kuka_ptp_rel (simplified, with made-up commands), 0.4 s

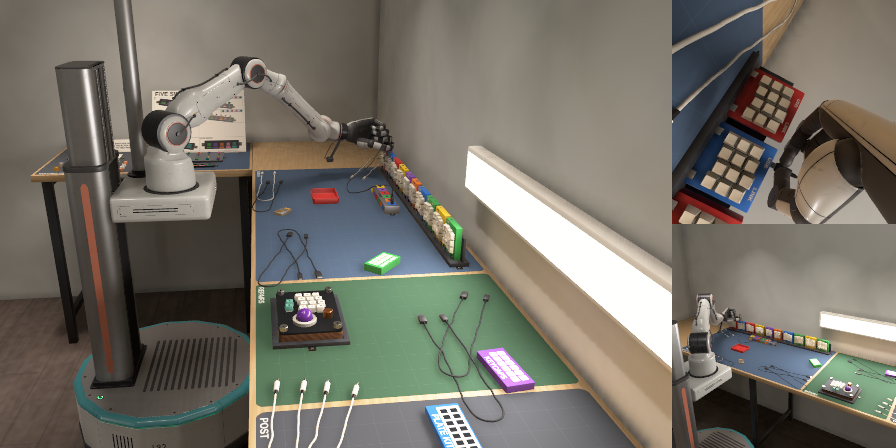R joints -39 59 72 67 -50 -108, 856 394 126, 82 -53 -20, 54 84 0, 0, tips 26 53 155, 27 79 156, 9 64 88, -15 61 79, -32 60 72. Torso joints 498. Base. Camera 351 -1863 659, 12 93 -35, 99 -12 1

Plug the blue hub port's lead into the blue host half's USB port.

GRIP(0.2)
